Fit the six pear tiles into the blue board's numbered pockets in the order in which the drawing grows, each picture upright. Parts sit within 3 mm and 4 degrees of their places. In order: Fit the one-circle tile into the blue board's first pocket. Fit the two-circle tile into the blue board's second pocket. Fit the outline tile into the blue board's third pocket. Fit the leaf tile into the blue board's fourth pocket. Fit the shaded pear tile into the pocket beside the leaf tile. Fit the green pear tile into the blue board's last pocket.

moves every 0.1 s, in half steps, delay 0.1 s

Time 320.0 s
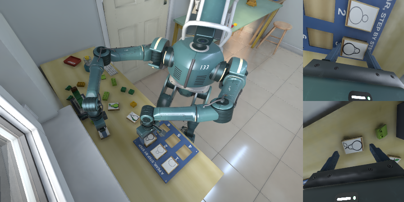C551 R442688352500600500450500587094e442622427 L507691340505600494422500437072e577619338

L500512500
L500510500
L500508500
L500506500
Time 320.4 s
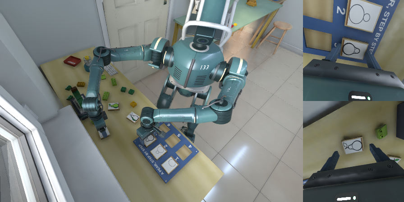C551 R442688352500600500450500587094e442622427 L507694340505600494422500437072e576620338

L500504500
hold
hold
R500508498500502500500 L500504500500500498520
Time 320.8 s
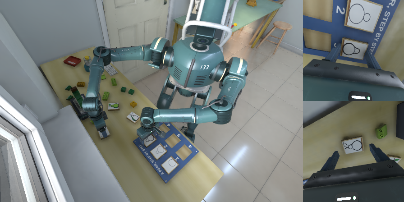C551 R442688352500600500450500587094e442622427 L507694340505600494422500437072e576620338

R502516498
R502528500
R502534500e501504496
R500530500
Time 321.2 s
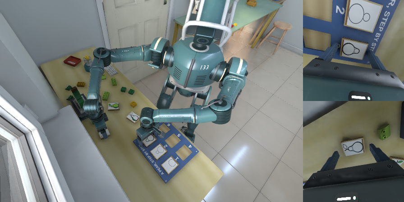C551 R442692352500600500451500587094e442623426 L507694340505600493422500437091e576620338

R500522498500502500469
R500516500 L500490500
R500508500 L504476501
L522454501
